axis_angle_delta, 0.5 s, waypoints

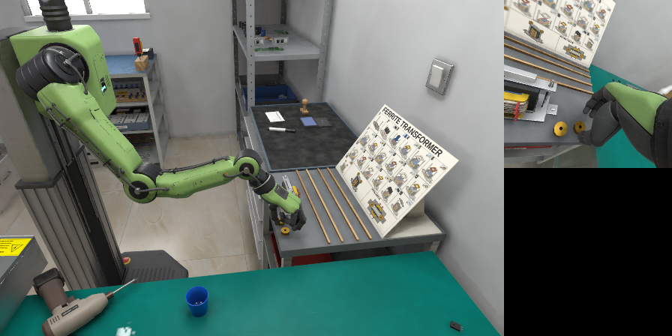R 648 -283 893, 2 1 -100, 93 -36 2, 35, tips 15 22 124, 24 72 126, 6 72 125, -10 40 66. Base. Camera 511 -952 1519, 5 84 -54, 100 -6 -1

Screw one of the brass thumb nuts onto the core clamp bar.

position: 0.0 0.0 -2.7; rotation: 0.67 -0.74 0.00 0.7; thumb: 0.0 0.0 0.0; index: 0.0 0.0 0.0; middle: 0.0 0.0 0.0; ring: 0.0 -0.1 0.0
base: 0.0 0.0 0.0
